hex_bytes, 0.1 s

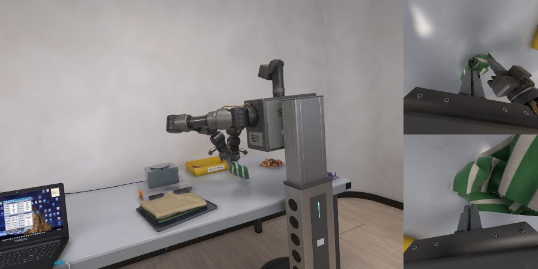R 195 473 1631, 0 100 0, -39 0 -92, 3. L 146 396 1525, 33 90 29, 26 -38 89, 3. Base. Camera 545, -1 12 99, 99 11 0

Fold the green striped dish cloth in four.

7FE7DA7DE7E27F381EF6380480F80081580D830FFF800800800
